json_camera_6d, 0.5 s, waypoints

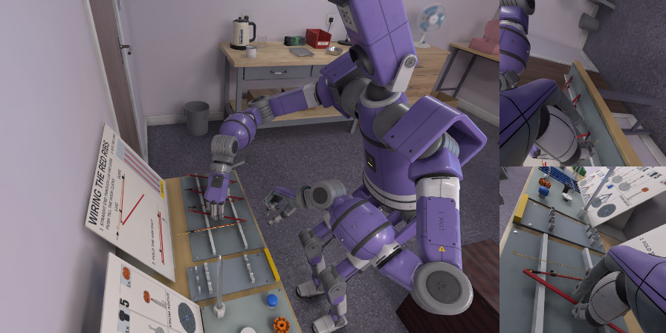R -97 155 932, -7 84 54, -18 52 -83, 0, tips 15 38 124, 24 53 126, 6 54 125, -10 43 56. L 60 153 876, -60 73 34, 29 59 -76, 5, tips 15 -33 124, 16 -61 125, 6 -44 74, -10 -40 66. Base. Camera 710, 7 -80 -60
{"right": {"position": [-0.097, 0.155, 0.932], "rotation": [0.981, 0.158, -0.110, -0.178, 0.521, -0.835], "gripper": 0.000, "thumb": [0.015, 0.038, 0.124], "index": [0.024, 0.053, 0.126], "middle": [0.006, 0.054, 0.125], "ring": [-0.010, 0.043, 0.056]}, "left": {"position": [0.060, 0.153, 0.876], "rotation": [0.748, 0.355, 0.561, 0.287, 0.588, -0.756], "gripper": 0.005, "thumb": [0.015, -0.033, 0.124], "index": [0.016, -0.061, 0.125], "middle": [0.006, -0.044, 0.074], "ring": [-0.010, -0.040, 0.066]}, "base": [0.000, 0.000, 0.000]}

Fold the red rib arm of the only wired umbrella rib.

{"right": {"position": [-0.097, 0.156, 0.932], "rotation": [0.981, 0.161, -0.108, -0.177, 0.524, -0.833], "gripper": 0.007, "thumb": [0.015, 0.034, 0.124], "index": [0.024, 0.057, 0.126], "middle": [0.006, 0.058, 0.126], "ring": [-0.010, 0.043, 0.056]}, "left": {"position": [0.021, 0.169, 0.901], "rotation": [0.617, 0.490, 0.615, 0.289, 0.586, -0.757], "gripper": 0.005, "thumb": [0.015, -0.033, 0.124], "index": [0.016, -0.061, 0.125], "middle": [0.006, -0.044, 0.074], "ring": [-0.010, -0.040, 0.066]}, "base": [0.000, 0.000, 0.000]}
